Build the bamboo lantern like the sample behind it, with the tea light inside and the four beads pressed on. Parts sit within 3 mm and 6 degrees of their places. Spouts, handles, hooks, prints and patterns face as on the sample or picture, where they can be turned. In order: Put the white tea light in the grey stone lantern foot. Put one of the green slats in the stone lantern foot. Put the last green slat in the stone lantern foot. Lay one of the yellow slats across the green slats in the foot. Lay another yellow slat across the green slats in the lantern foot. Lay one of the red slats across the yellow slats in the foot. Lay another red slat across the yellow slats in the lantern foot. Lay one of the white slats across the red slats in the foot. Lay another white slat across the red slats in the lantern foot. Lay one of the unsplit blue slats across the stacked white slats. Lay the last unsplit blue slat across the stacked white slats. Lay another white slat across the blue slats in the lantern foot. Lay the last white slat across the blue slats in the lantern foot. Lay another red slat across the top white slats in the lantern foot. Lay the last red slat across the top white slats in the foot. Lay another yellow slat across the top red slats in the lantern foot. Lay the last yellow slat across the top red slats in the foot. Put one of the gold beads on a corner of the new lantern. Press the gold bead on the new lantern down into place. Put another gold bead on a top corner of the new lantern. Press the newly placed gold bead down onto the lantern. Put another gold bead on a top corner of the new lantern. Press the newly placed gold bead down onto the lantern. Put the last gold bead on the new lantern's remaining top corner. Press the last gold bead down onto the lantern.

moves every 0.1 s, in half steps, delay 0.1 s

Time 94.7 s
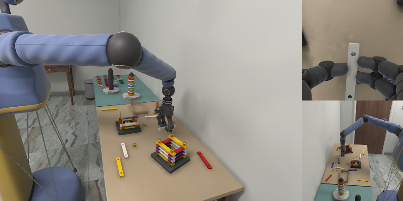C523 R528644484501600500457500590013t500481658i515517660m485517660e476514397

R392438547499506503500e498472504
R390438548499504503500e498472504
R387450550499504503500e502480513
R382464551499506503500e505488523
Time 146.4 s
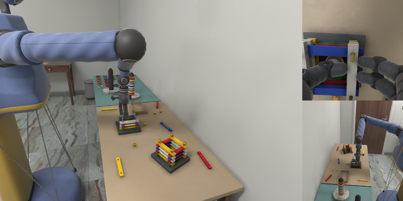C523 R461640509500600500470500595016t500479658i515518660m485519660e479513412

hold
hold
Rt500499500i500501500
R498484501i500501500
R498462501
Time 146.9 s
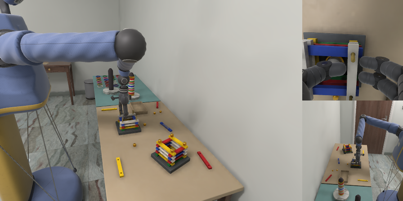C523 R461640509500600500470500595022t500477658i515521660m485522660e479513412

R506442513500496500500
R519430533500488500500e497456514
R537442557500478500500e500458540
R553472580500470500500
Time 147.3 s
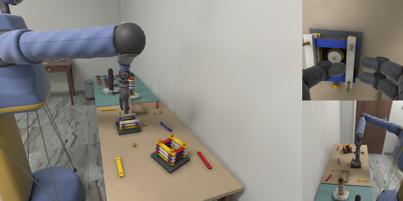C523 R463630512500600500466500594022t500477658i515522660m485522660e479506413

R560502592498466501500
R564514594499464498500
R563520593501464497500e506508589
R562522591501464497500e502508592
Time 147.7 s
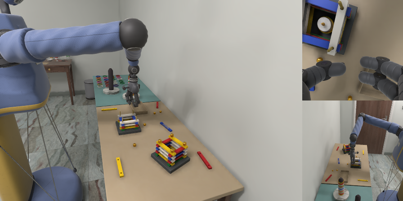C523 R476628530499600499444500583022t500477658i515522660m485522660e480504430

R560522592502464499500e499512594
R561524594502464499500e496516596
R563524593502464496500e492520598
R563524593502464496500e488518599
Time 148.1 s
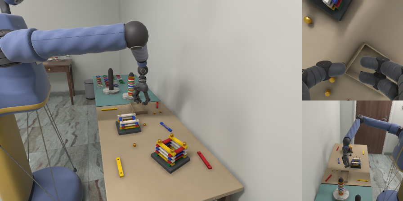C523 R490633550498600499424499565023t500477658i515522660m485522660e480505451

R563524593501464497500
R563522593501466497500
R563524593502464496500
R562524591502464496500
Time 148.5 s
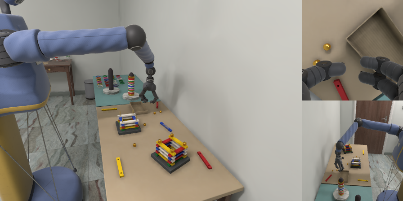C523 R504639570499600499410499543023t500477658i515522660m485522660e477509474

R561524589501466497500e455534625
R560524588501466497500
R553520578502470496500
R541516559502476496500e450562592
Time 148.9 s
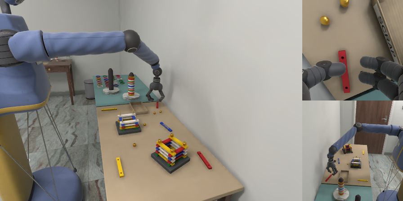C523 R518644589498600499402498518023t500477658i515522660m485522660e468516500

R526508536501486494500e464558562
R509504513499494496500e479538533
R501500502
hold
